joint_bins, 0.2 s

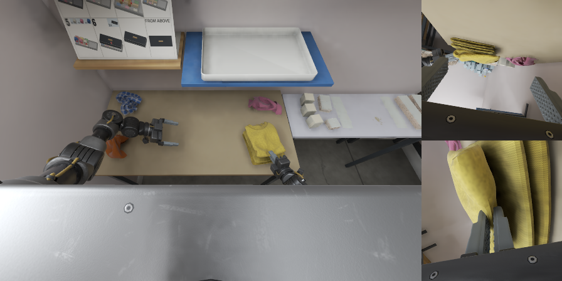R joints 3 44 -74 84 44 -8 -41, 419 -315 829, 87 21 -44, -43 -10 -90, 7. L joints 30 24 -25 45 -77 8 -13, 505 179 892, 9 -88 -47, 99 10 0, 110. Torso joints 942. Base. Head 0 64. Camera 112 0 1616, 44 0 -90, 0 -100 0

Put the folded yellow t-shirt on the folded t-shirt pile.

126 128 128 129 130 129 127 13 128 128 128 128 128 128 128 255 128 128 128 128 128 128
